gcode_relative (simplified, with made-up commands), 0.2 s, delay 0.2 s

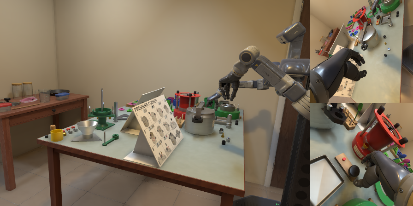R 484 -339 86, 0 0 -100, 93 36 0, 43, tips 15 7 124, 15 86 126, 6 44 74, -10 40 66, -22 39 59. L 360 352 313, 0 1 -100, -62 79 0, 21, tips 15 -29 124, 24 -65 125, 6 -65 126, -10 -40 66, -22 -39 60. Base. Camera 368 1457 493, 32 -92 -21, -94 -33 4

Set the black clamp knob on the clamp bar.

T1 G91 G1 X0.1 Y0.3 Z0.0 A0.0 B0.0 C0.0 S42.7
T2 G91 G1 X0.0 Y0.0 Z0.0 A0.0 B0.0 C0.0 S21.1
